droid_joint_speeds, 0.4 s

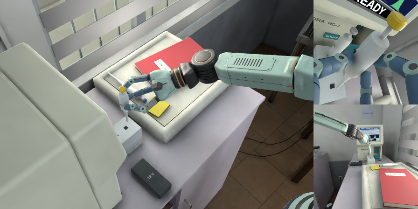R joints -11 17 89 80 39 -20, 632 277 266, 55 74 -38, 83 -51 20, 27, tips 0 -27 147, 16 11 145, -15 10 145. Torso joints 304. Camera 195 601 911, 43 -45 -78, -72 -69 0

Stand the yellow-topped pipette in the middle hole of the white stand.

[-0.19, 0.06, 0.05, 0.52, -0.40, 0.11, 0.92, 0.000, 0.000, 0.000, 0.000, 0.000, 0.000, 0.000, 0.000, 0.000, 0.000]
